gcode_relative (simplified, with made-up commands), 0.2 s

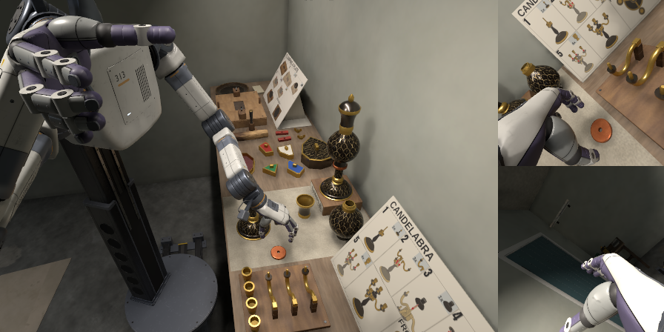R 493 -453 802, 100 -1 2, -1 -100 -1, 96, tips 15 -12 123, 21 106 124, 4 106 125, -13 107 122, -28 104 102. L 533 -33 85, 1 -4 -100, -99 -15 -1, 75, tips 15 -2 124, 24 -92 125, 6 -92 125, -10 -40 66, -21 -39 59. Base. Camera 665 -672 884, -25 75 -62, 96 28 -5

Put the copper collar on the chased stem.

T2 G91 G1 X3.8 Y-3.6 Z-17.2 A1.5 B0.4 C-1.0 S74.5
